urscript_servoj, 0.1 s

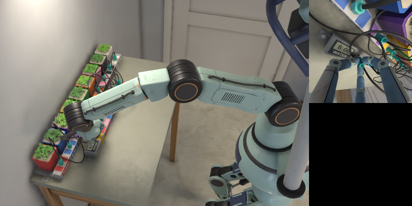R joints -22 53 53 -29 75 111, 617 140 909, 7 -42 -90, 17 -89 43, 7, tips 0 -11 144, 9 6 145, -10 6 145. Torso joints 250. Base. Camera 214 810 1909, 16 -65 -74, -97 -23 0
servoj([-0.3804, 0.9200, 0.9168, -0.5125, 1.3004, 1.9403])
rq_move(243)
set_thumb([0.000, -0.011, 0.144])
set_index([0.009, 0.006, 0.145])
set_middle([-0.010, 0.006, 0.145])
set_torso([0.250])
set_base([0.000, 0.000, 0.0000])

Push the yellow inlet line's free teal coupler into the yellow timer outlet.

servoj([-0.3746, 0.9292, 0.9073, -0.5131, 1.2982, 1.9352])
rq_move(184)
set_thumb([0.000, 0.017, 0.124])
set_index([-0.030, -0.015, 0.105])
set_middle([0.030, -0.014, 0.105])
set_base([0.000, 0.000, -0.0001])
